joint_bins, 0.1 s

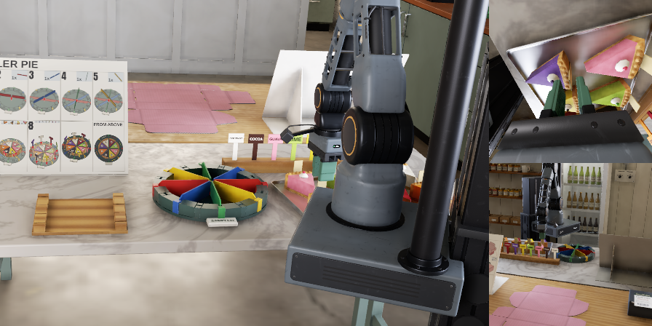R joints 65 17 140 0 23 -99, 184 -265 92, 0 0 -100, 58 -82 0, 22. Torso joints 524. Base. Camera 0 1353 721, 21 -91 -36, -96 -26 8

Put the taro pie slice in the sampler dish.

128 133 127 128 124 128 38 128 128 128 128
